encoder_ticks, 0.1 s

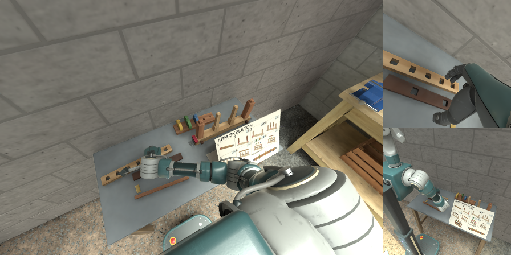R joints 19 18 -60 93 -10 -75 72, 464 7 126, 0 -1 -100, 99 -16 1, 78, tips 15 1 124, 24 93 126, 6 93 125, -10 40 66, -21 39 59. Torso joints 896. Base. Head -27 56. Camera 116 -35 866, 50 -25 -83, -45 -89 0
2267,2251,1362,3112,1934,1194,2871,78,15,1,124,24,93,126,6,93,125,-10,40,66,-21,39,59,896,0,0,2048,1741,2685

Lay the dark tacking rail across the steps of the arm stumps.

2265,2253,1337,3033,1933,1309,2854,78,15,1,124,24,94,125,6,93,125,-10,40,66,-21,40,58,897,0,0,2048,1741,2685
